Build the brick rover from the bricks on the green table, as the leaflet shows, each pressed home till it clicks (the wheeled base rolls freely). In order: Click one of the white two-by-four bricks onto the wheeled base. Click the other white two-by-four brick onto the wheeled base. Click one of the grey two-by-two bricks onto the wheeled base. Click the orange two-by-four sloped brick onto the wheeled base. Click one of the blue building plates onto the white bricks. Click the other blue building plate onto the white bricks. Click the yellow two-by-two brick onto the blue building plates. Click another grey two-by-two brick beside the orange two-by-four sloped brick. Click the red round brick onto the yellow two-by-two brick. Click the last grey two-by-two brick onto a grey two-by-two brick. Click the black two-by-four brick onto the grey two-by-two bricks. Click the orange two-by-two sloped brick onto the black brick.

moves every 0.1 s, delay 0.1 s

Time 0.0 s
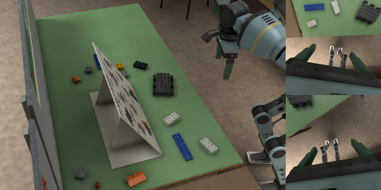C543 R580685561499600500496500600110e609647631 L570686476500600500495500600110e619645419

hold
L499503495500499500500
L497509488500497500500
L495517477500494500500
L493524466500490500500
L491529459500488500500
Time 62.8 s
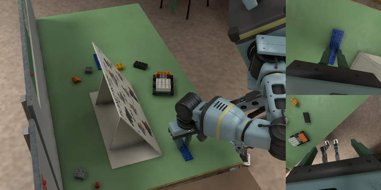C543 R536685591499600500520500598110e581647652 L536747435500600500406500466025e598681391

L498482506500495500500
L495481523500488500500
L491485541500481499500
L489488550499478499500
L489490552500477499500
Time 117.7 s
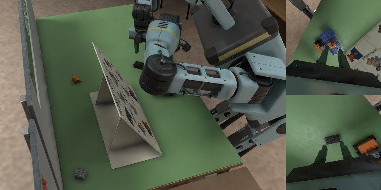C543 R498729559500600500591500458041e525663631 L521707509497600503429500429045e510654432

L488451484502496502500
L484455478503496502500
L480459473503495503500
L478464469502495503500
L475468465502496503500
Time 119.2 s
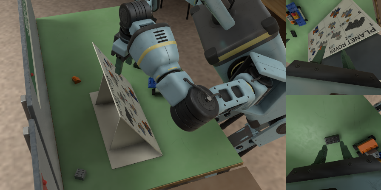C543 R498729559499600500591500458041e525663631 L479669450480597513449500414050e532652391

L470505456501496504500
L470510456502495504500
L470515458502495504500
L471520459501495504500
L473524462501496504500e506512491
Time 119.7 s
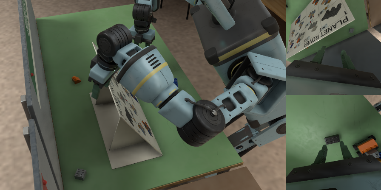C543 R498729559499600500591501458041e525663631 L462676427472595514457500410050e535660385

L476530465501496504500e506512491
L478535467501495504500
L480541472501495504500
L482544476501495504500
L485548480501496504500
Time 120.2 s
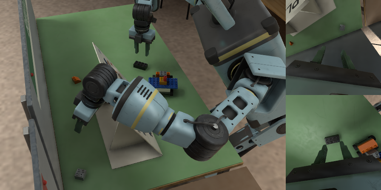C543 R498729559499600500591501458041e525663631 L450696410465593513464500407050e538669380

L489549483502496504500
L491550487502495504500
L493550490501495503500
L495548494501496503500
L496547495501496503500e505515497
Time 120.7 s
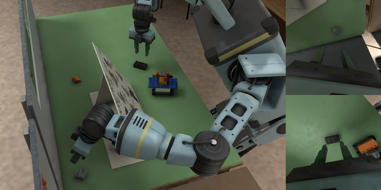C543 R498729559500600500591500458041e525663631 L445723403459590512472500404050e542681377

L498540497500497503500
L499530499500498503500
L499523499501498502500
L499515499
L500508500500499501500
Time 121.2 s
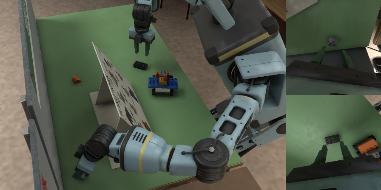C543 R498729559500600500591500458041e525663631 L444739402455588511476500403050e543686376

hold
L500500500
hold
hold
L500503501
L500507503
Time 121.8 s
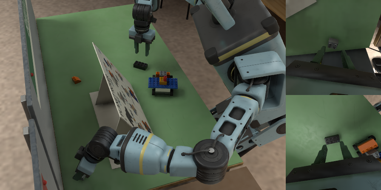C543 R498729559500600500591500458041e525663631 L444740402454588511477500403050e543687376

L500511503
L500512502
L500510501
L500508500
L500505500
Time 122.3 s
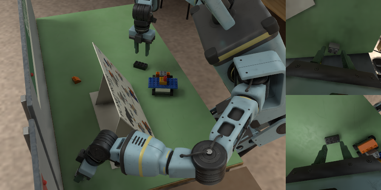C543 R498729559500600500591501458041e525663631 L444746403454588511477500403050e543689377

hold
hold
L500500500500499499460
L500500500500499499460
L500500500500500500460
L500500500500500500468
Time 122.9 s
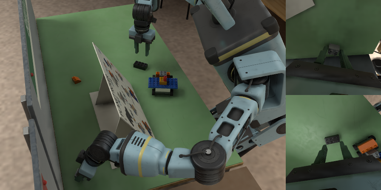C543 R498729559500600500591500458041e525663631 L444746403455589510477500403031e542689377

hold
L500500500
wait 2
L500490500500501500500
L501477500500503500500
L501463502500506500500
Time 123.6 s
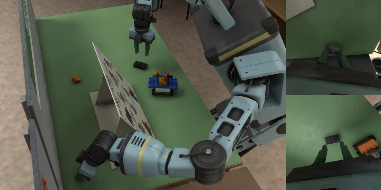C543 R498729559500600500591500458041e525663631 L444743403455588511476500403031e543688376

L501453504500508500500
L502448506500509500500e500481499
L503446509500510500500e497479501
L504446512500510500500e497479502
L506448516500510500500
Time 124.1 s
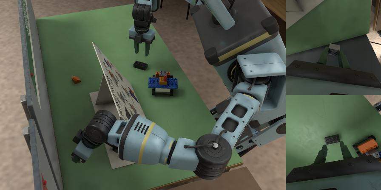C543 R498729559500600500591501458041e525663631 L446713407457588519459500409031e542677376

L507450520500510500500
L508451524500510500500
L510455528500510500500
L512458533500510500500
L514462537500510499500
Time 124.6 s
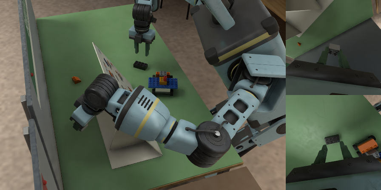C543 R498729559500600500591501458041e525663631 L451688421461588527443500418031e538668380

L515467541500510499500
L516473544500509500500
L517476546500509500500e490486512
L518481548500510500500e490485513
L518486551501511500500
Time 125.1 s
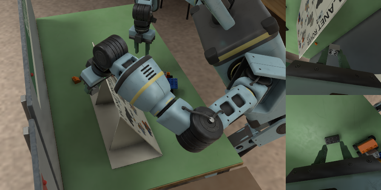C543 R498729559500600500591501458041e525663631 L460674443466588532430500428031e532660387

L518491551501510499500
L519494551500510499500
L521497551500510500500
L524499551500510500500
L530502546500510500500
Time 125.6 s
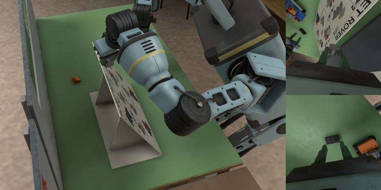C543 R498729559500600500591500458041e525663631 L472670474474588539417500445031e525657397

L535504542501510500500e493496511
L538506540501510500500e494495511
L538508539500510499500e492497513
L537511540500510499500e490498516
L537515539500510500500
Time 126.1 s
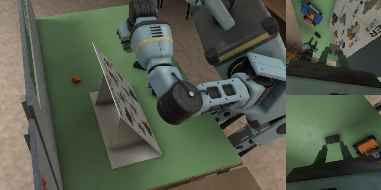C543 R498729559500600500591500458041e525663631 L490673494481588543409500460031e520655404

L536519537500510500500
L534523536501510499500
L531528534501510499500
L530534531500510500500
L527539527500510500500
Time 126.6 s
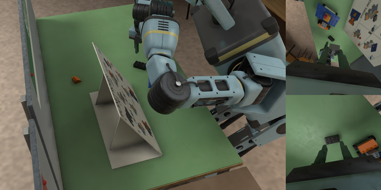C543 R498729559500600500591501458041e525663631 L509686513489588546403500478031e514658416

L523543523500510500500e489517518
L518546518501510500500
L514549514501510500500
L509547508500509500500
L506540505500507500500
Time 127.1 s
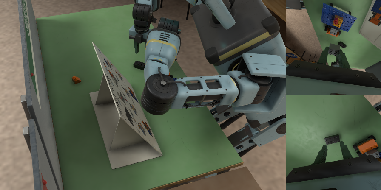C543 R498729559500600500591501458041e525663631 L519711524498588547400500496031e509672423

L504531502500505500500
L502524501500504500500e499514499
L500516500500503500500e500507500
L500511500
hold
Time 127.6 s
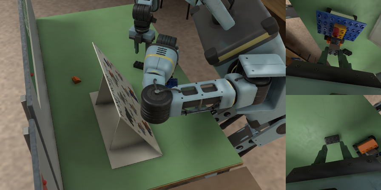C543 R498729559499600500591501458041e525663631 L521724525502588547400500505031e508679424

L500502500
hold
hold
L499501500
L499502499
L500503499
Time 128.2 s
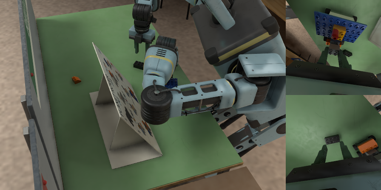C543 R498729559500600500591500458041e525663631 L521726525502588547400500505031e508680424

L500504500
L500504500
L500504500
L500505500
L500509500
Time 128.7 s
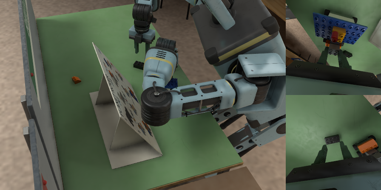C543 R498729559499600500591501458041e525663631 L521727525502588548400500505031e508681423

L500511499
L500511500
L500510499
hold
L500505499
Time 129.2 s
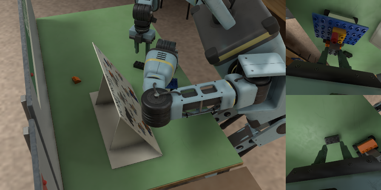C543 R498729559499600500591501458041e525663631 L521728525502588548400500504031e509682423

L500501500
L500500500
hold
hold
hold
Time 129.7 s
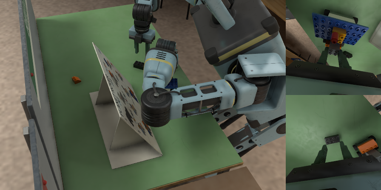C543 R498729559500600500591501458041e525663631 L521728525502588547400500505031e508682423

hold
hold
L500500500500500500511
hold
hold
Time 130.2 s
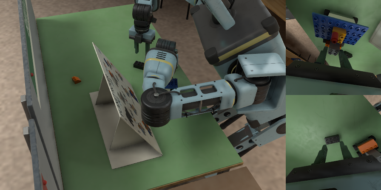C543 R498729559500600500591501458041e525663631 L521728525502588547400500505042e508682423

hold
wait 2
R498507500 L500492500
R497515499 L500483499499502500500
R498520499 L501477490496511501500
R499522499499500500540 L501475479493521501500
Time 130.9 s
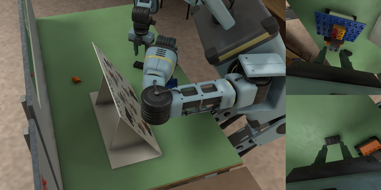C543 R497735559500600500591500458043e524665630 L521720522506590543401499516042e508677423

R500518500500500500540 L501485467492527502500
R500511500500500500533 L501498459491529503500
R500505500 L500506454491530504500e508499480
L499510454491530505500e509497478
R500500500 L499511453492531506500
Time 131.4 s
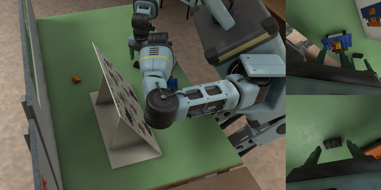C543 R497740559500600500591500458083e523668630 L521720501517596523421499561042e512674413

L499511454493530507500
L498512454493530508500
L497511455494530508500
L497510459495528508500
L497508464497525508500e518499475
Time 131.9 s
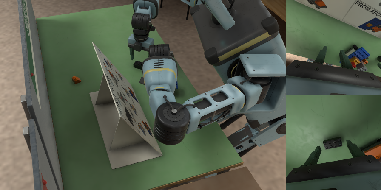C543 R497740559500600500591500458083e523668630 L519726477510599504466500594042e520676399

L497507470498521507500
L498506476499517506500
L499504483499512504500
L499502489499507503500
L499501495499503501500
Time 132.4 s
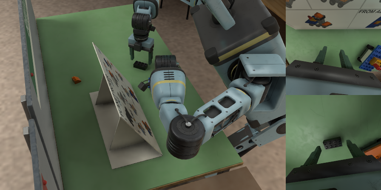C543 R497740559500600500591500458083e523668630 L518729465500600500494500600042e527677389

L500501499500501500500
L500500500
hold
hold
R499504500
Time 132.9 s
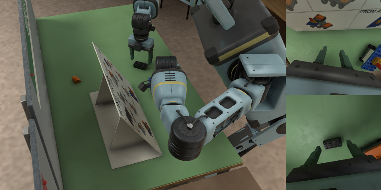C543 R497740559500600500591500458083e523668630 L518729465500600500495500600042e528677389

R498508500
R498511500
R499512499
R500510500e497501497
R500508500
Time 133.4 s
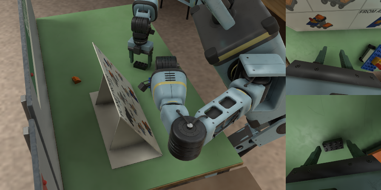C543 R496745559500600500591500458083e522670629 L518729465500600500495500600042e528677389

R499504500500501500500
R500502500
hold
hold
R500500500500500500460
R500500500500500500460
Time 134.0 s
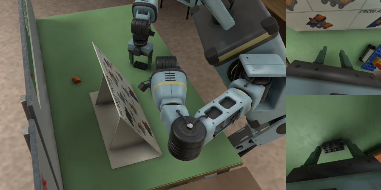C543 R496746558500600500591500458083e521670629 L518729465500600500495500600042e528677389

R500500500500500500460
R500500500500500500460
R500500500500500500490
R500500500500500500490
R500500500500500500490
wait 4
R500491500500499500500
R502480499500497500500
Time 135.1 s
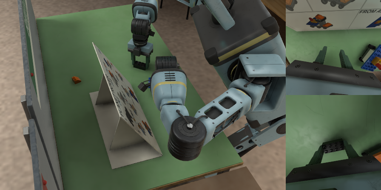C543 R496746558500600500591500458062e522670629 L518729465500600500495500600042e528677389

R511470494500494500500
R522464487500491500500
R531466479500489500500e496480490
R537472472500489499500e490479482
R535477465500489499500e483479471
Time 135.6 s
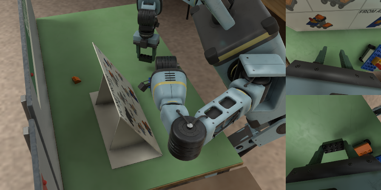C543 R507729551499600500596501472062e521661625 L518729465500600500495500600042e528677389

R530478460500488499500e479480462
R522480459500489499500e480480459
R515483460500490500500
R509488465499492500500
R506496473499494499500
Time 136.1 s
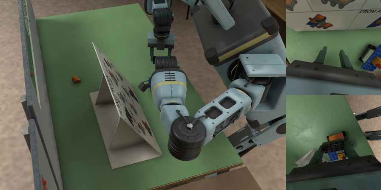C543 R520719530500600501600500492062e510651604 L518729465500600500495500600042e528677389

R503503485
R500507494500498500500
R499506499
R500502500
hold
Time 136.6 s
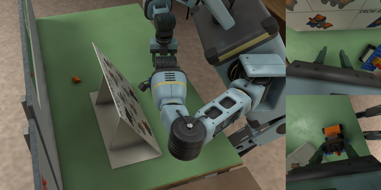C543 R521720524500600500600500497062e508652600 L518729465500600500495500600042e528677389

hold
R502501501500501500500
R503502502500502500500
R502505502500502500500
R501508501
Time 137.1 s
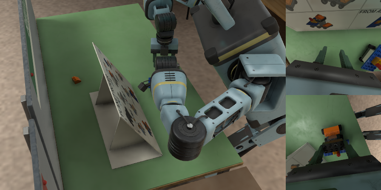C543 R521722525500600500600500494062e508653600 L518729465500600500495500600042e528677389

R500507500
R500505500
R500505500
R500508500
R500511500
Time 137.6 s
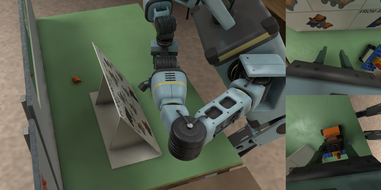C543 R521724525500600500600500494063e507654599 L518729465500600500495500600042e528677389

R500511501
hold
R500510502
R500506502e500499499
R500501501
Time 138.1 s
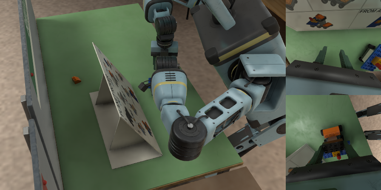C543 R521724525500600500600500494062e507654599 L518729465500600500495500600042e528677389

R500500501
hold
hold
hold
hold
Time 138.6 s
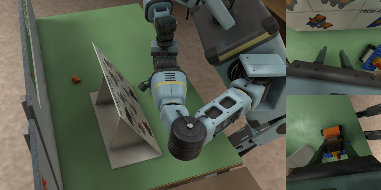C543 R521724525500600500600500495062e507654599 L518729465500600500495500600042e528677389

R500500500500500500511
hold
hold
hold
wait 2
R500491500
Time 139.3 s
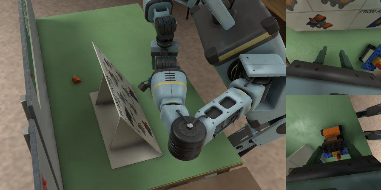C543 R521724525500600500600500495073e507654599 L518729465500600500495500600042e528677389

R498481501500501500500
R488475506499505500500
R476476512497509500500
R464489518496511500500
R457504521496512501477e511511528
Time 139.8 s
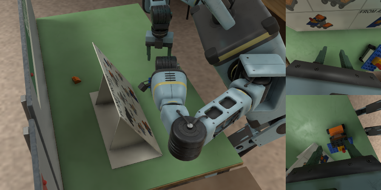C543 R509715531500600495598499481073e512652609 L518729465500600500495500600042e528677389

R454512520497513501500e508513523
R452514518497513501500e505515517 L500500500
R451515515497512502500e502516512
R451515512497512502500e499514505
R449515509497512502500e496512499
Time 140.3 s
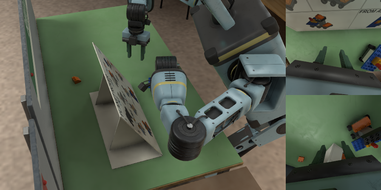C543 R486721540497599490592499460050e515660617 L518729465500600500495500600042e528677389

R449516506497512503500e494510495
R448516502496512503500
R449515499497512503500
R449515496497512503500
R448514492497513503500
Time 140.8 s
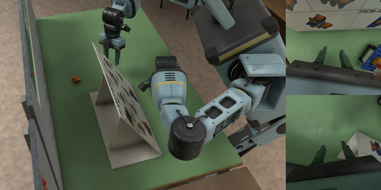C543 R457729541490598485580499440050e509667611 L518729465500600500495500600042e528677389

R449514489497513503500
R450514487497512504500e485510466
R453513485498511504500
R457511484498511504500
R465509485498509503500
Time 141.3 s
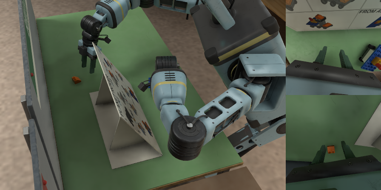C543 R431737535482597484565500424050e501674592 L518729465500600500495500600042e528677389

R473507487498507503500
R481505489499505502500
R487503492499503502500
R494501495
hold
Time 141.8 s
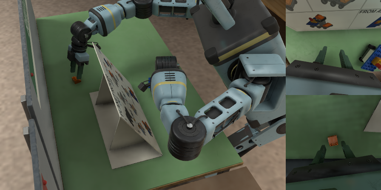C543 R421739531478596484558500419050e499678581 L518729465500600500495500600042e528677389

hold
hold
R500504500
R501507500501501500500
R501510500
R501511499
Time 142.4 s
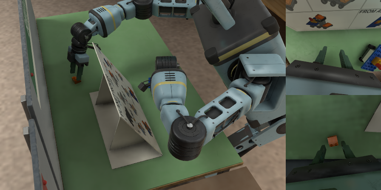C543 R422741531477596485558500418050e499679581 L518729465500600500495500600042e528677389

R501510500
R500508500
R500505500
hold
R500500500
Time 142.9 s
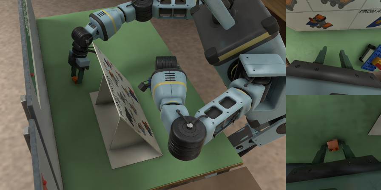C543 R422746531477596485558500418050e499681580 L518729465500600500495500600042e528677389

R500500501500500500460
R500500500500500500460
R500500500500500500460
hold
hold
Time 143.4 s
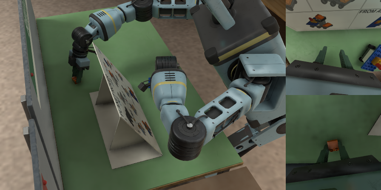C543 R422746531477596485558500418030e499681581 L518729465500600500495500600042e528677389

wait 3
R500491500500499500500
R502481500500498500500
R513472502500494500500
R526469504500490499500
R538473506499488499500
